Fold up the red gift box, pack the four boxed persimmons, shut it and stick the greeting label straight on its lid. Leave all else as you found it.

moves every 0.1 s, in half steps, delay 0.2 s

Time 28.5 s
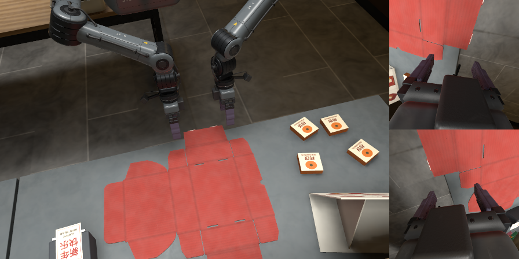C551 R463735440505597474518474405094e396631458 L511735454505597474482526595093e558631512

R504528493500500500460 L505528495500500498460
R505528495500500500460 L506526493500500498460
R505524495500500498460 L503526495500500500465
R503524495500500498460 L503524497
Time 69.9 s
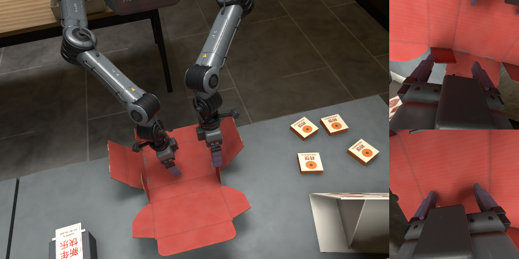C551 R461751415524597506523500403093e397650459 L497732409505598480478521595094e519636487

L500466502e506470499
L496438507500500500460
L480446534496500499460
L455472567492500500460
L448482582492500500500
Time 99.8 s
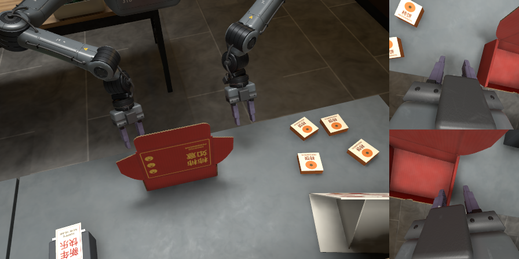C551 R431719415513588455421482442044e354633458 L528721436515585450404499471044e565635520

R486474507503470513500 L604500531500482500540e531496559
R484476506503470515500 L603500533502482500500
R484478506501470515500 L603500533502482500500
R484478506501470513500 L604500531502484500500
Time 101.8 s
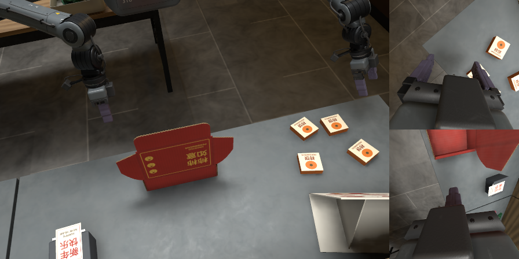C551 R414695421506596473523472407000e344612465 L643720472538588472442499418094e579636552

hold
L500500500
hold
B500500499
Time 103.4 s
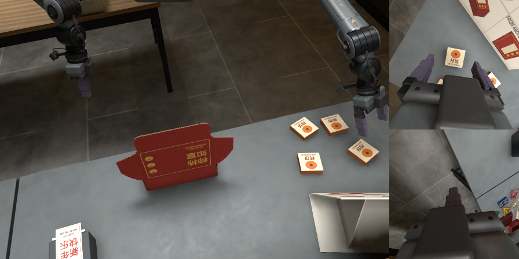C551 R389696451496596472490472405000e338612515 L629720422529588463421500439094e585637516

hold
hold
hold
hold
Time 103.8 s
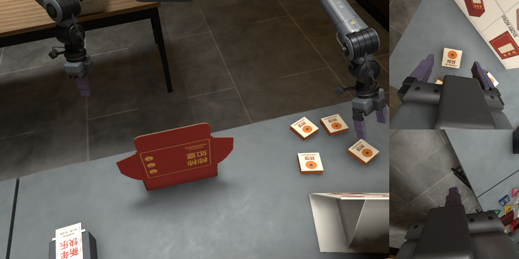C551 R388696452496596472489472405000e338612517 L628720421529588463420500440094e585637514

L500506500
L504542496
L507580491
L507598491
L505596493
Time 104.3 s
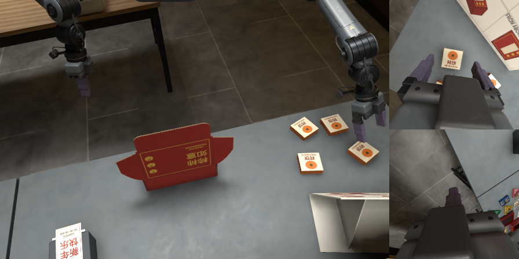C551 R389696452496596472489472405000e338612517 L629726420528588463420500440094e584639513

L504582496
L502566498500500500470
L500544500
L500524500
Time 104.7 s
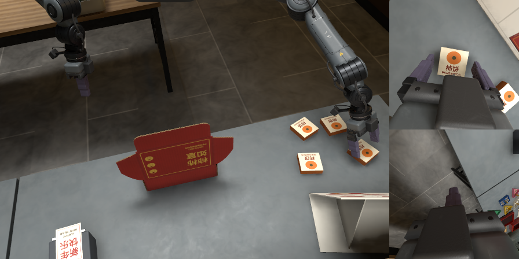C551 R388696452496596472489472405000e338612517 L629746419528588463420500440094e575653505

L502510500
hold
hold
hold
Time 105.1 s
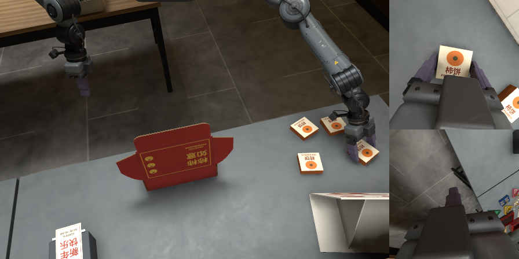C551 R388696452496596472489472405000e338612517 L630751419528588463420500440075e570659502

hold
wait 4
L500500496
L499498494
hold
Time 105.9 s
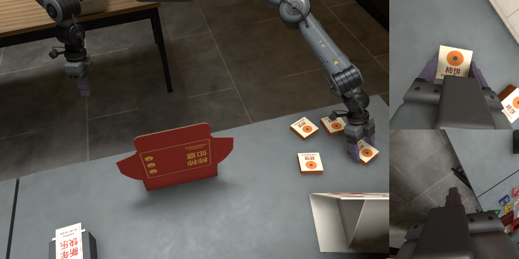C551 R388696452496596472489472405000e338612517 L629751419528588463420500440072e570659502

hold
hold
L496458500
L484416502e574410544
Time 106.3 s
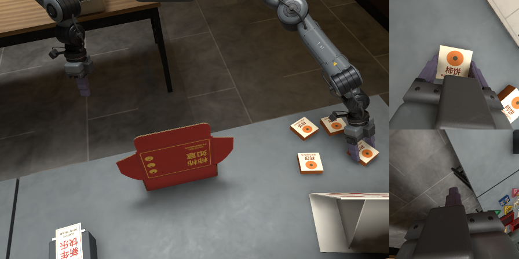C551 R388696452496596472489472405000e338612517 L629751418528588463420500440072e569660501

L462410504
L430434508500502502500
L406462507500506502500
L398478508500508500500
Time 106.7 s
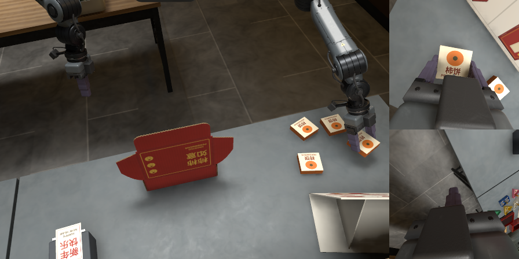C551 R389696451496596472489472405000e338612517 L623735419529588462420500440072e580646509

L396486508500508500500e514482518
L396490508500508500500e505486506
L396492508500508500500e498492498
L396492510502508502500
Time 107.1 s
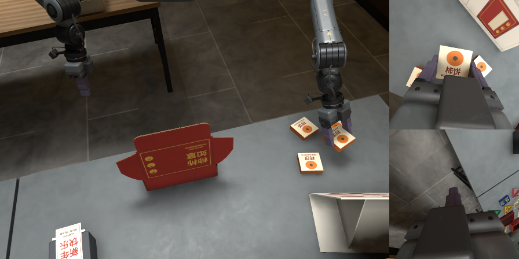C551 R388696452496596472489472405000e338612517 L601730420526588461417500445072e586640516

L396490508500510502500
L398492506500510500500
L398492508500508500500
L396490508500508500500e479490472
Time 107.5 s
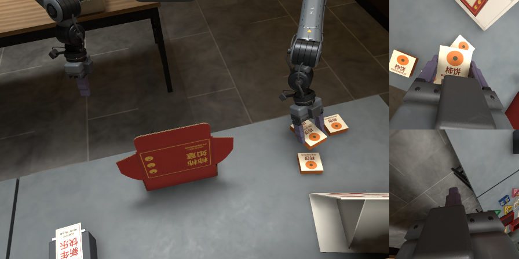C551 R388696452496596472489472405000e338612517 L578728422523588459413500450072e586639516

L396490508500508500500
L398490508502508500500
L398492510502508500500
L396492508500508500500
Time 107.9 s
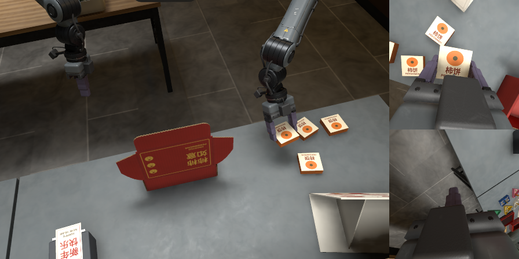C551 R388696452496596472489472405000e338612517 L555726424521588458410500456072e582638510

L396492504500508500500e457496455
L397492500500508500500e448492452
L398496492500508500500e440496451
L398498486500508500500e434500449
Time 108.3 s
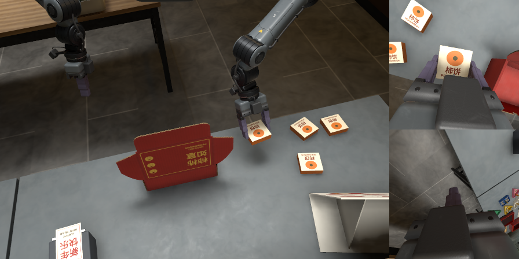C551 R388695452496596472489472405000e338611517 L532724425518588457408500461072e574638501

L397498476500510502500
L400500469500510502500
L404502467500508500500
L402502467500508500500e413504464
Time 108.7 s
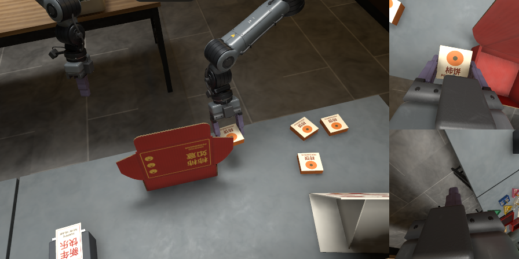C551 R388696452496596472489472405000e338612517 L509724421515588456405500468072e559637490

L402502467500508500500e414502468
L403502465500508500500e408506474
L403504465500508500500e407506479
L401500465498508500500
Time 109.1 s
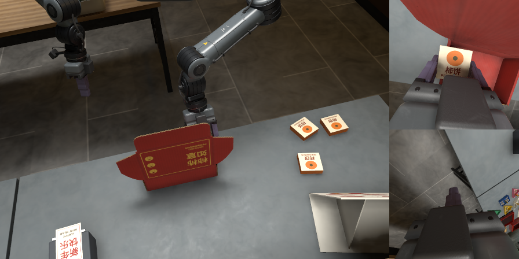C551 R388696452496596472489472405000e338611517 L487725413513589455404500473072e540639482

L404502467
L408500466
L418502471
L435500477
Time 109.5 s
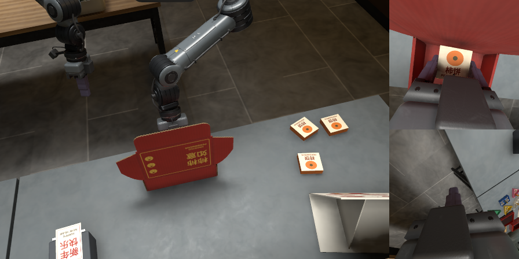C551 R388695452496596472489472405000e338612517 L466725406511588455403500478072e518641478

L464500488
L489500495
hold
hold
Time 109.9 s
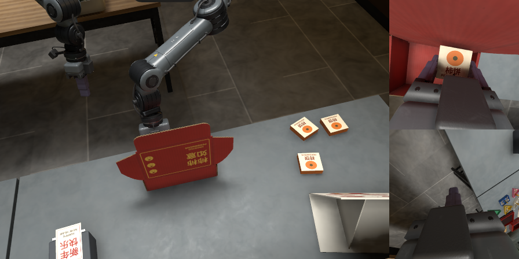C551 R388696452496596472489472405000e338612517 L454726402511588454403500478072e500644480

L498540504500502500500
L497580506e483542508
L497590506e477548513
L498576498e474546515
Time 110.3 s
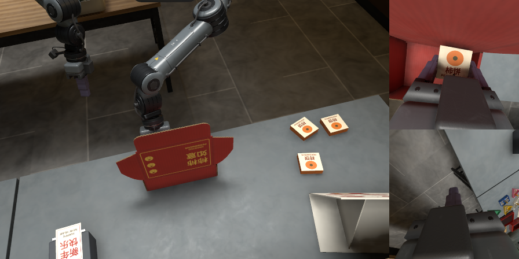C551 R388695451496596472489472405000e338612517 L454732402510588455402500478072e499646480

L503558492
L503540490
L501524492
L500516498500500500513
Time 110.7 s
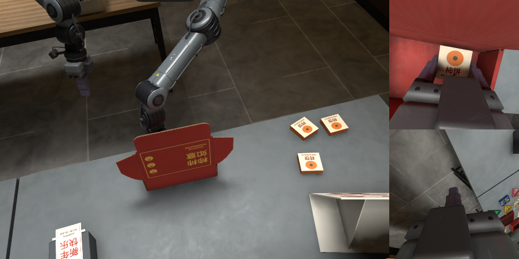C551 R388696452496596472489472405000e338612517 L454747401510588454402500478072e493656484

hold
L500502500
hold
hold
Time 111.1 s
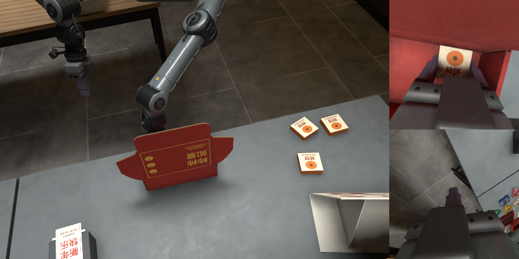C551 R388696452496596472489472405000e338612517 L454750401510588454402500478073e490659485

hold
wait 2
L500462500
L500422500
L504398496
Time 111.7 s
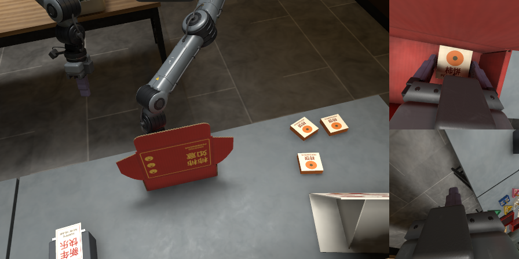C551 R388696452496596472489472405000e338612517 L454749401510588455402500478085e490659486

L508398501e544432481
L530412513e564434481
L559434523502500500509
L584466533
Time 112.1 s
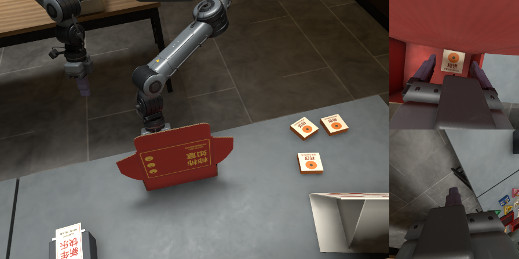C551 R388695452496596472489472405000e338612517 L455728401510588454402500479085e499646480

L595492537502502502500
L599506539504504502500
L599506539506506501500e611488517
L599504539506506499500
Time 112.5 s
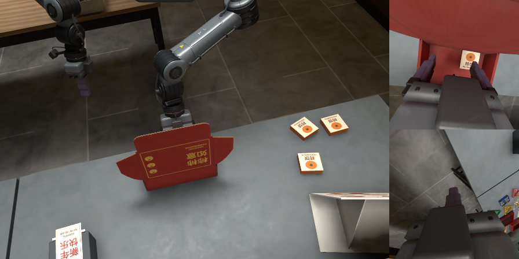C551 R388696452496596472489472405000e338612518 L474722409509589455402500480091e523639479

L599506539506506499500
L599508541506506501500
L599506539506504501500
L599506537506504501500e586490546
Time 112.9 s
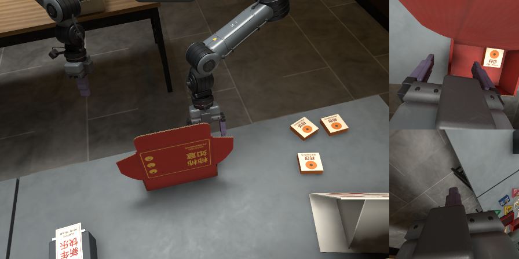C551 R388696452496596472489472405000e338612518 L496723417507590458401500485094e547637484

L599506535506506501500
L601506523506506499500
L604512508508506499500
L601514488506506501500
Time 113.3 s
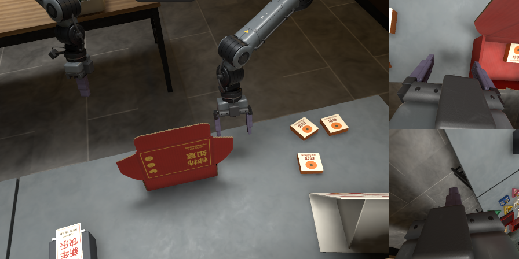C551 R388696452496596472489472405000e338612518 L518724425505592462401500488094e566636495

L600514476506504501500e531500527
L599514470506504499500e516498516
L599514468504506500500e512504513
L599518470504506502500e507506507
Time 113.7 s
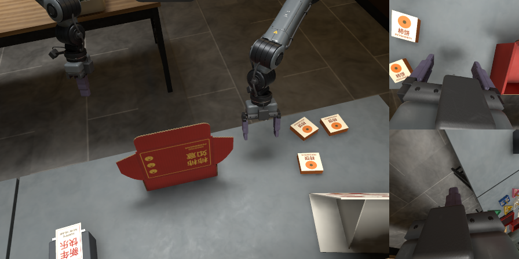C551 R388696452496596472489472405000e338612518 L541727423503594466400500493094e576637504

L599516470504506502500e499504494
L599512468504504500500
L595512469504504500500
L584514474504504500500
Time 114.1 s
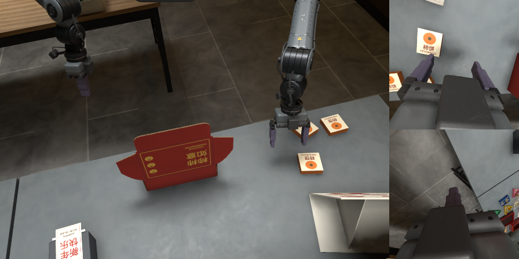C551 R388696452496596472489472405000e338612517 L563731416500595470400500497094e578638505

L568512478504504500500
L537506488
L510500497
hold
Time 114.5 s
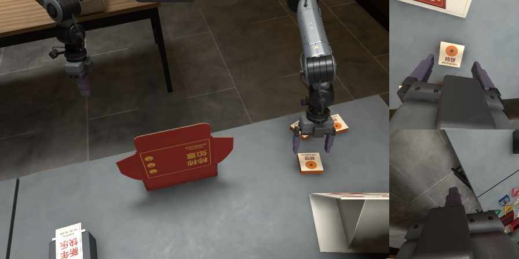C551 R388696452496596472489472405000e338612517 L580733410499596473400499501094e572641500

L500500500
hold
L500506498
L504538496
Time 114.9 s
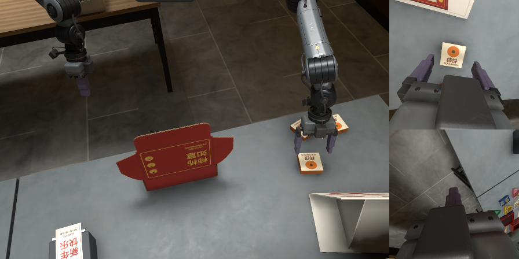C551 R388696452496596472489472405000e338612518 L580733410500596473400500500094e572641499

L505570491
L501574494
L500560498500500500470
L502540500
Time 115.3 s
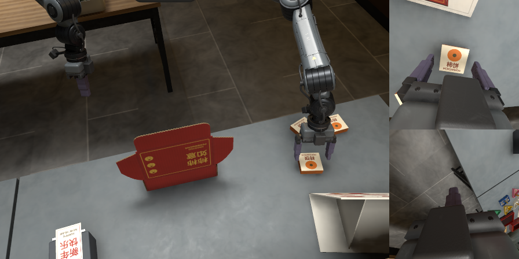C551 R388696452496596472489472405000e338612518 L581744409499596473400500500094e568646497

L502522498
hold
L500502500
hold
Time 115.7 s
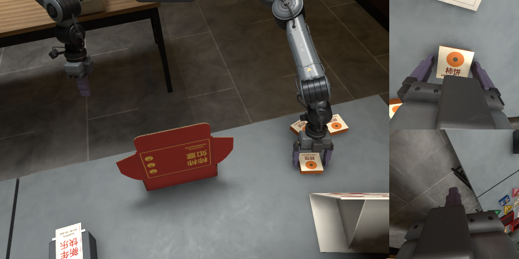C551 R388696452496596472489472405000e338612517 L581751409499596473400500500094e563653494

hold
hold
hold
hold
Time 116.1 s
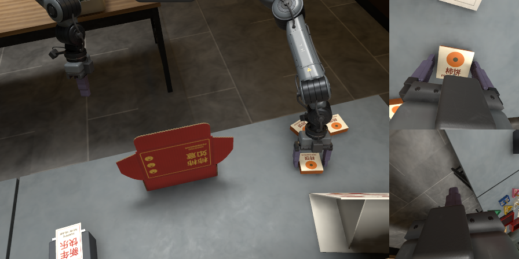C551 R388696452496596472489472405000e338612518 L581751409500596473400500500083e563653494

hold
L494456501e523462509
L484416504e545434521
L465410512500498500500e550438528
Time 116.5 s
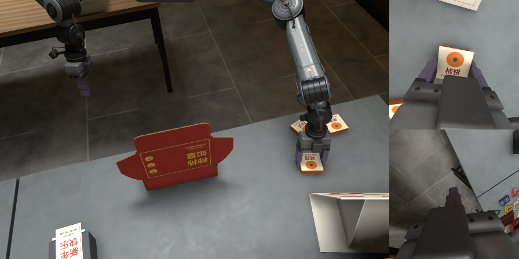C551 R388696452496596472489472405000e338612518 L581751409500596473400500500072e563653494

L438430523500496500500e544454531
L415452528500494500500e531466521
L405472529500492500500
L405480529500494500500
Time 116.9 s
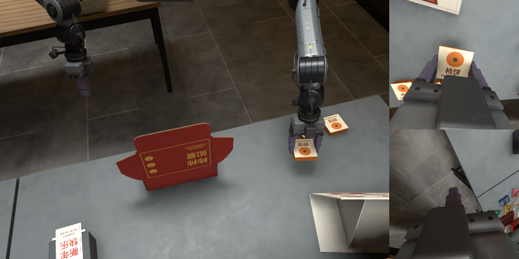C551 R389696452496596472489472405000e338612517 L570733412501596472400500498072e573641500

L405484531502494502500
L403484531502494502500
L401484530500494500500e486492485
L401486528500494500500e480490480
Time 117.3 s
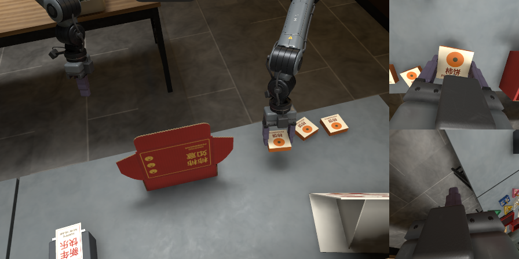C551 R388696452496596472489472405000e338612517 L549729419502596473400500493072e575638503

L402488523500492502500e470492471
L400490510500492502500
L399494496500494500500
L399498483502494500500
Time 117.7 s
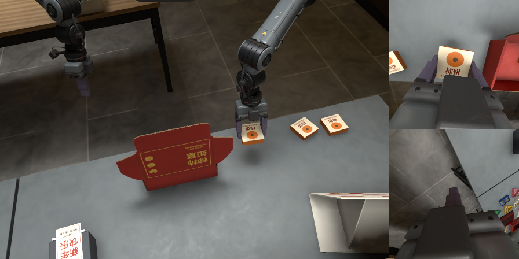C551 R388696452496596472489472405000e338612517 L527726425503596472401500487072e571636498

L402500471500494500500
L403502465500494500500e410500454
L405502461500494500500
L407502458500494500500
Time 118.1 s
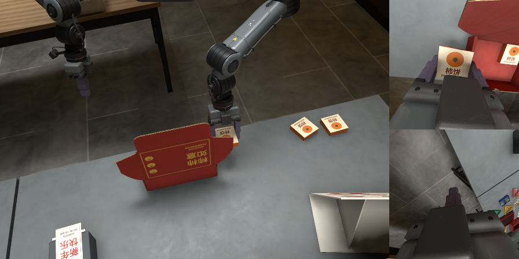C551 R388696452496596472489472405000e338612517 L505725420504596473402500482072e555637488

L411504462
L420504467498498500500
L436502473
L464500484
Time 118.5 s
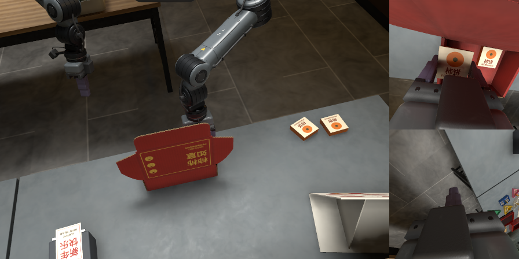C551 R388696452496596472489472405000e338612517 L485726411506596474402500479072e533639480

hold
hold
hold
L500540500
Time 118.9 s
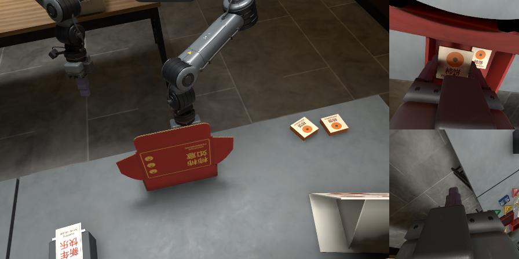C551 R388696452496596472489472405000e338612517 L478726409506596473402500478072e522640479

L502580498e480538500
L502590500
L502576496
L503560492
